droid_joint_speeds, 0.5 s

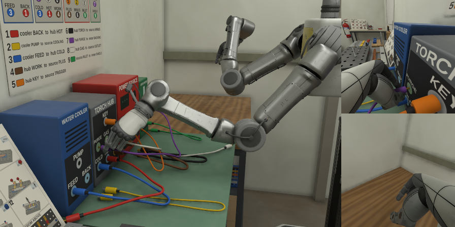R joints 57 -5 49 131 -42 -116 6, 504 -441 293, 37 21 -91, 43 -90 -3, 18, tips 15 27 134, 16 75 136, 7 47 80, -11 43 71. L joints 34 15 11 80 -25 -79 95, 747 509 125, 59 -1 -81, 2 -100 2, 0, tips 17 -40 133, 17 -64 135, 7 -48 68, -11 -47 60. Torso joints 740. Base. Camera 330 1410 507, 22 -94 -27, -97 -23 0

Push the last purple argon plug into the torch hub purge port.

[0.00, 0.00, 0.00, 0.00, 0.00, 0.00, 0.00, 0.83, 0.000, 0.000, 0.000, 0.000, 0.000, 0.000, 0.000, 0.000, 0.000, 0.000, 0.000, 0.000, 0.03, 0.01, 0.00, -0.06, 0.00, 0.02, 0.01, 1.00, 0.000, 0.000, 0.002, 0.000, 0.000, 0.000, 0.000, 0.000, 0.000, 0.000, 0.000, 0.000, 0.000, 0.000, 0.000, 0.000]
